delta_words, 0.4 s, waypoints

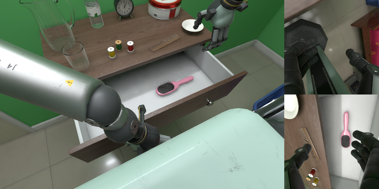R 240 358 500, -12 96 26, 42 28 -86, 86, tips 0 -53 145, 23 51 146, 0 50 147, -23 51 146. L 48 518 127, 41 91 5, 91 -40 -7, 59, tips 0 40 145, 23 -37 147, 0 -37 147, -23 -37 147. Camera 1411, 0 84 54, 100 0 0

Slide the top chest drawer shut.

R right 0 open 1t500501500i500500500m500500499r500500500 L left 12 down 6 away 26 tipaway 4 cw 3 tipleft 2t500500500i500499500m500499500r500499500
